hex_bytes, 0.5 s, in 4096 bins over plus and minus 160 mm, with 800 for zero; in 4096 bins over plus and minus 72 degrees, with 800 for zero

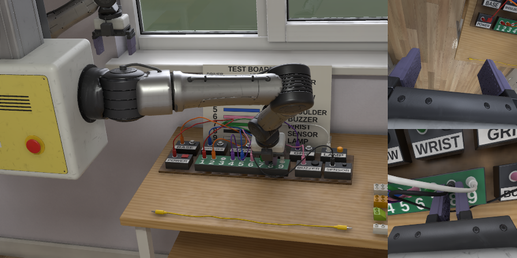R 152 919 1585, 12 89 43, 96 0 -27, 13. L -291 575 1723, 0 100 0, 96 0 -27, 94. Base. Camera 974, -4 45 89, 100 9 0

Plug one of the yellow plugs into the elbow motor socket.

7E47F37277FE7FE7FCCCC800800800800800800000800800800
